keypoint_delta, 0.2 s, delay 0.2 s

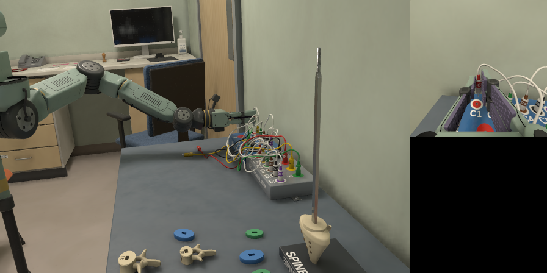R 141 354 1341, 98 6 20, 20 -9 -98, 11. Base. Camera 1221, -2 30 95, 100 6 0

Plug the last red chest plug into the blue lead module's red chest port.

R504509490497499507495504529 B500500500
